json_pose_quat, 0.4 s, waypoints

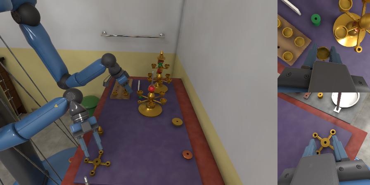R 349 -283 84, 27 -61 -74, -91 -40 0, 44. L 547 80 123, 46 13 -88, 24 -97 -1, 34. Base. Camera 430 -691 596, 19 82 -54, 98 -21 2
{"right": {"position": [0.349, -0.283, 0.084], "rotation": [0.195, 0.782, -0.510, 0.301], "gripper": 0.044}, "left": {"position": [0.547, 0.080, 0.123], "rotation": [0.036, -0.963, -0.116, -0.242], "gripper": 0.034}, "base": [0.000, 0.000, 0.000]}

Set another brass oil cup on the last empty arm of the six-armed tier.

{"right": {"position": [0.349, -0.284, 0.084], "rotation": [0.197, 0.784, -0.507, 0.299]}, "left": {"position": [0.588, 0.000, 0.136], "rotation": [0.023, -0.967, -0.084, -0.241], "gripper": 0.000}, "base": [0.000, 0.001, 0.000]}
